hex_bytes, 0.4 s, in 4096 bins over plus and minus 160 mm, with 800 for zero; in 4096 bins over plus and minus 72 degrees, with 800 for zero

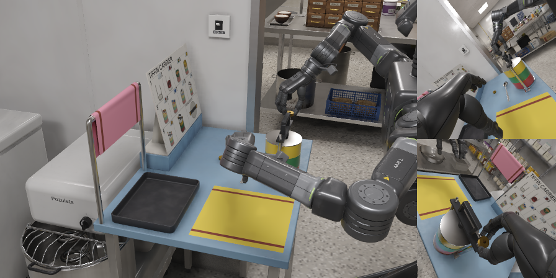R 276 607 1404, -5 100 -3, -97 -5 -23, 21, tips 15 26 125, 24 62 126, 6 62 125, -10 43 59, -22 41 53. L 105 613 1082, 6 86 50, -10 50 -86, 96, tips 15 12 123, 21 -106 124, 4 -106 125, -13 -107 122, -28 -104 102. Base. Camera 1642, 0 45 89, 100 0 0

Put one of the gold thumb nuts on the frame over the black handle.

80B80080F800800800F17800800800800800800800800800800800800800800800800800800800800800000800800800800800800800800800800800800800800800800800800
